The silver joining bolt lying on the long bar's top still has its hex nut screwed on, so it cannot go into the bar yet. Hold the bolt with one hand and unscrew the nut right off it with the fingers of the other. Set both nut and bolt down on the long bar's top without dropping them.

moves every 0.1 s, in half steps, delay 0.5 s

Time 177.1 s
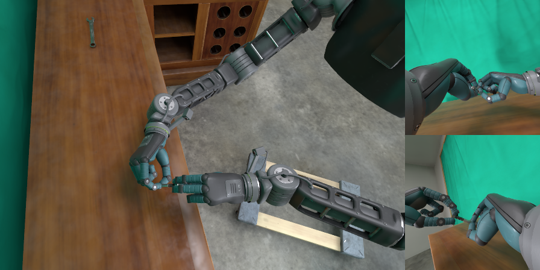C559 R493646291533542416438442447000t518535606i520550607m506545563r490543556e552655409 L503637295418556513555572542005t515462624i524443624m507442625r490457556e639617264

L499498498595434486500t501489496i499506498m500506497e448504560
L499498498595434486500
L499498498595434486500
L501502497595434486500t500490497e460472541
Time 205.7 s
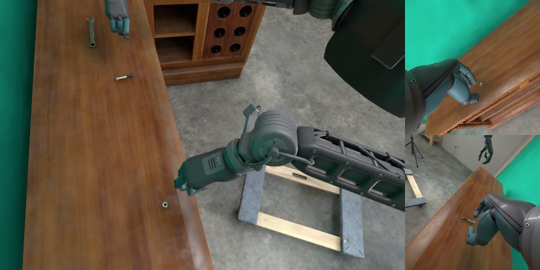C559 R456639416500600499528499404015t517526607i517568608m506544574r490540566e530612454 L512635297500600500598500520027t515474625i524433625m506432625r490459566e624588274

done
